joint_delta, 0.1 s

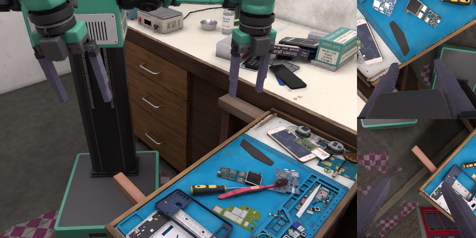R joints 109 7 -88 81 115 -91 87, 439 85 253, -9 12 -99, 19 98 10, 80. L joints -55 80 72 121 94 -108 36, 344 424 203, -1 0 -100, 24 -97 0, 55. Torso joints 637. Camera 964 240 561, -82 4 -58, 5 100 0

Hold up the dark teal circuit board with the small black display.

R473505498508508550562500 L526510431499474540592500 T499
